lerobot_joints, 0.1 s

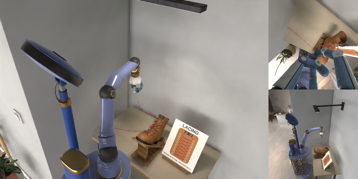R joints -50 28 -48 66 19 90 97, 530 166 1231, 6 -2 -100, 0 -100 2, 11, tips 0 27 97, 10 6 135, -1 -1 128. Torso joints 583. Base. Camera -517 -618 2174, 65 50 -57, 62 -79 2
{"j1.pos": -49.7, "j2.pos": 28.3, "j3.pos": -47.6, "j4.pos": 66.4, "j5.pos": 18.7, "j6.pos": 90.1, "j7.pos": 96.8, "grip.pos": 7, "thumb_x.pos": 0.0, "thumb_y.pos": 27.0, "thumb_z.pos": 97.3, "index_x.pos": 9.7, "index_y.pos": 6.4, "index_z.pos": 135.4, "middle_x.pos": -0.7, "middle_y.pos": -1.1, "middle_z.pos": 128.4, "t1.pos": 583.4, "forward.pos": 0.0, "left.pos": 0.0, "turn_left.pos": 0.0}

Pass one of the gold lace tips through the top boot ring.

{"j1.pos": -51.6, "j2.pos": 25.0, "j3.pos": -47.1, "j4.pos": 63.6, "j5.pos": 20.1, "j6.pos": 91.5, "j7.pos": 100.3, "grip.pos": 6, "thumb_x.pos": 0.0, "thumb_y.pos": 27.1, "thumb_z.pos": 97.2, "index_x.pos": 7.0, "index_y.pos": 3.7, "index_z.pos": 133.9, "middle_x.pos": 0.7, "middle_y.pos": 0.2, "middle_z.pos": 127.9, "t1.pos": 583.4, "forward.pos": 0.0, "left.pos": 0.0, "turn_left.pos": 0.0}
